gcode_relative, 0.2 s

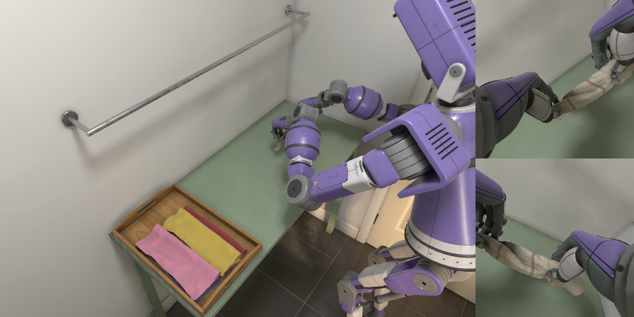R 581 -49 137, 7 10 -99, 99 7 7, 9, tips 13 34 124, 22 58 126, 4 58 127, -12 51 122. L 551 90 137, 8 -8 -99, -99 -8 -7, 1, tips 17 -39 123, 21 -58 126, 3 -53 125, -12 -49 121. Base. Camera -184 840 972, 60 -43 -68, -59 -80 -2

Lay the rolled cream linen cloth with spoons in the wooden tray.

T1 G91 G1 X1.3 Y11.2 Z1.6 A-0.1 B0.0 C-2.4 S0.0
T2 G91 G1 X11.4 Y12.7 Z2.1 A0.1 B-0.5 C-2.6 S0.0
